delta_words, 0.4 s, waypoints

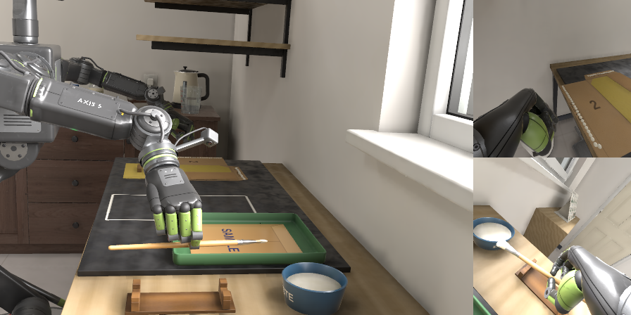R -56 329 752, 16 98 -10, 38 -16 -91, 0, tips 18 36 107, 19 53 108, 6 45 63, -11 43 56, -22 42 51. L -169 368 1776, 11 82 -56, -98 0 -20, 0, tips 21 -44 80, 17 -48 125, 6 -44 74, -10 -40 66, -22 -39 60. Base. Camera 413, 1 22 97, 100 -6 0

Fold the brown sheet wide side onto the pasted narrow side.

R left 8 down 32 near 33 tipaway 7 cw 9 tipleft 1 open 1t502516492i505482484m500500500r500500500l500500500 L right 0 tipaway 0t501499500i500500500m500500501r500500500l500501501
